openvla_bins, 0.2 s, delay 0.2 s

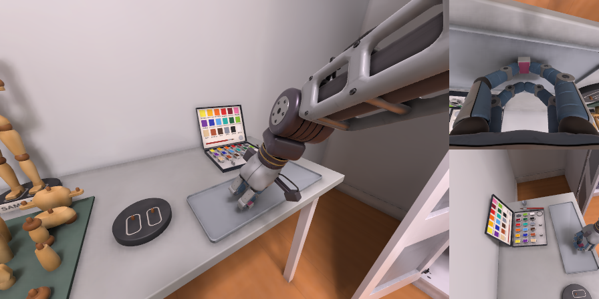R 51 125 406, -29 70 65, -73 28 -63, 13, tips 18 -14 146, 18 15 146, -18 6 142, -18 -5 142. Base. Head 18 24. Camera 303, 0 -92 -40

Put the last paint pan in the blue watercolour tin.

131 106 139 128 133 130 0 128 122 131 128 137 132 128 137 132 128 120 132 128 128 128 128 128
